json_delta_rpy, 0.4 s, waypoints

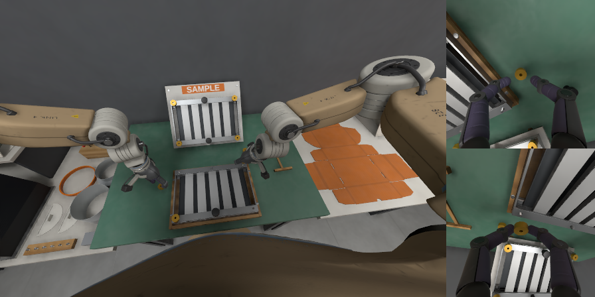R 396 -141 84, 40 10 -91, -25 97 0, 20, tips 0 -18 146, 0 19 146. L 357 214 49, 0 0 -100, 51 86 0, 34, tips 0 25 146, 0 -25 147. Base. Camera 90 -10 606, 58 -8 -81, -14 -99 0

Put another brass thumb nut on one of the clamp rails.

{"right": {"position": {"x": 0.4, "y": -0.2, "z": -2.9}, "rotation": {"roll": 0.1, "pitch": 0.1, "yaw": -0.1}, "grip": 0.04, "thumb": {"thumb_x": 0.0, "thumb_y": 11.1, "thumb_z": -4.1}, "index": {"index_x": 0.0, "index_y": -17.1, "index_z": -6.2}}, "left": {"position": {"x": -0.3, "y": 0.3, "z": 0.2}, "thumb": {"thumb_x": 0.0, "thumb_y": -0.2, "thumb_z": 0.0}, "index": {"index_x": 0.0, "index_y": -0.6, "index_z": -0.1}}, "base": {"forward": 0.0, "left": 0.1, "turn_left": 0.0}}
